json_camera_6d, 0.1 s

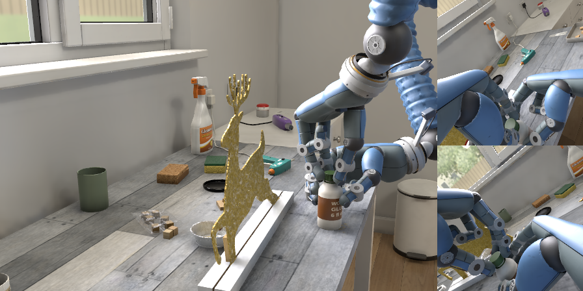R 250 109 1069, -56 56 -61, -78 -14 60, 43, tips 28 40 198, 42 108 199, 12 109 198, -19 69 90. L 244 56 1046, 2 97 24, 56 19 -81, 17, tips 26 -53 197, 42 -97 200, 10 -94 198, -19 -67 91. Camera 441, -1 -97 -24
{"right": {"position": [0.250, 0.109, 1.069], "rotation": [-0.256, -0.817, -0.517, -0.785, -0.137, 0.605], "gripper": 0.043, "thumb": [0.028, 0.040, 0.198], "index": [0.042, 0.108, 0.199], "middle": [0.012, 0.109, 0.198], "ring": [-0.019, 0.069, 0.090]}, "left": {"position": [0.244, 0.056, 1.046], "rotation": [0.827, -0.146, 0.542, 0.561, 0.185, -0.807], "gripper": 0.017, "thumb": [0.026, -0.053, 0.197], "index": [0.042, -0.097, 0.200], "middle": [0.010, -0.094, 0.198], "ring": [-0.019, -0.067, 0.091]}}

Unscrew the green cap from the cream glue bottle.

{"right": {"position": [0.251, 0.114, 1.072], "rotation": [-0.264, -0.815, -0.515, -0.784, -0.130, 0.607], "gripper": 0.028, "thumb": [0.028, 0.080, 0.185], "index": [0.039, 0.086, 0.193], "middle": [0.010, 0.093, 0.193], "ring": [-0.019, 0.069, 0.090]}, "left": {"position": [0.245, 0.059, 1.046], "rotation": [0.811, -0.150, 0.566, 0.585, 0.177, -0.791], "gripper": 0.002, "thumb": [0.031, -0.093, 0.181], "index": [0.038, -0.072, 0.191], "middle": [0.010, -0.076, 0.190], "ring": [-0.019, -0.069, 0.090]}}
